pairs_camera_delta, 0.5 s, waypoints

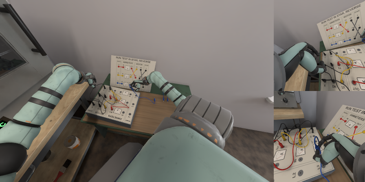R -31 -6 705, -49 82 30, -62 -57 54, 2, tips 16 28 90, 18 47 92, 6 38 52. L -252 -41 563, 25 58 78, 24 74 -63, 11, tips 14 -22 90, 14 -57 92, 6 -36 62. Base. Head -46 46. Camera 698, 5 -66 -75

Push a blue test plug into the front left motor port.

R: position x=-128 y=-36 z=+33 rotation rx=-2.7 ry=-11.7 rz=-2.2 grip=-2 thumb thumb_x=+1 thumb_y=+10 thumb_z=-5 index index_x=-1 index_y=-10 index_z=-6 middle middle_x=+0 middle_y=+0 middle_z=+0 | L: position x=+0 y=+0 z=+0 grip=-1 thumb thumb_x=+0 thumb_y=+0 thumb_z=+0 index index_x=+0 index_y=+0 index_z=+0 middle middle_x=+0 middle_y=+0 middle_z=+0 | base forward=+0 left=+0 turn_left=+0.0 | head pan=+0.1 tilt=+0.0
